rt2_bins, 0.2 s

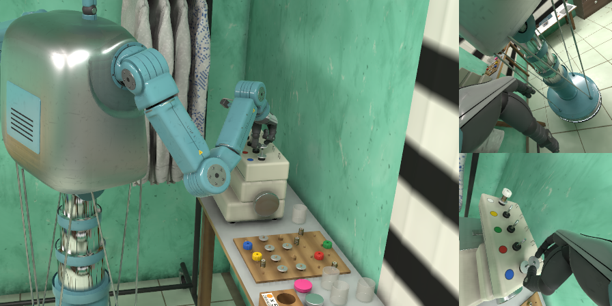R 450 -280 997, 1 0 -100, 99 14 1, 11, tips 17 28 107, 17 64 108, 7 44 63. L 128 262 828, 0 9 -100, 8 99 9, 96, tips 15 12 123, 21 -106 124, 4 -106 125. Base. Camera -889 -1500 1752, 64 65 -40, 73 -68 6

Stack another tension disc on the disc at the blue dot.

0 128 128 118 128 128 128 255 128 128 128 128 128 128 128 128 128 128 128 128 128 128 128 0 128 128 128 128 128 128 128 128 128 128 128 128
